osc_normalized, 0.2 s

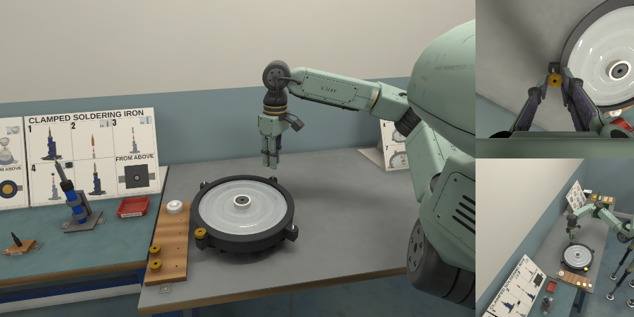R 671 140 143, 0 0 -100, -67 75 0, 24. Base. Camera 51 324 493, 88 -11 -47, -14 -99 -4

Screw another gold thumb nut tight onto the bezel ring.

[0.000, -0.010, -0.006, 0.000, 0.000, 0.000, 0.77, 0.000, 0.000, 0.000]
